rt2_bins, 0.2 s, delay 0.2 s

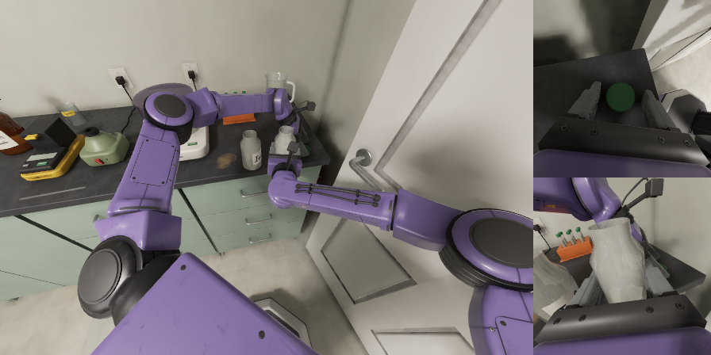R 546 246 959, 87 47 -14, 47 -88 0, 66. L 661 214 899, 21 -54 -82, -93 -38 0, 70. Camera 116 42 1357, 55 35 -76, 54 -84 0

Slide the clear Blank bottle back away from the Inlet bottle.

0 128 128 128 128 128 128 102 125 130 167 121 125 123 65
